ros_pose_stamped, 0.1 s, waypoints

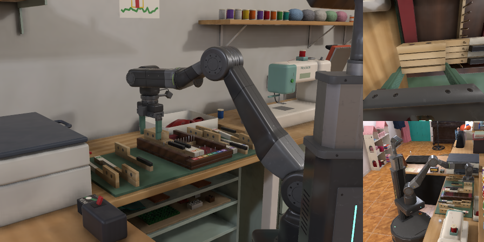R 511 468 74, 0 0 -100, -75 -66 0, 89. Base. Camera -905 351 469, 97 0 -24, 0 -100 0
pose: {position: {x: 0.5108, y: 0.4681, z: 0.0743}, orientation: {x: -0.910, y: 0.414, z: 0.000, w: 0.001}}
gripper: {position: 0.0891}
base: {forward: 0.0000, left: 0.0000, turn_left: 0.000}

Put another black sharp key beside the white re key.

pose: {position: {x: 0.5106, y: 0.4676, z: 0.0740}, orientation: {x: -0.909, y: 0.418, z: 0.004, w: -0.001}}
gripper: {position: 0.0991}
base: {forward: 0.0002, left: 0.0002, turn_left: 0.000}
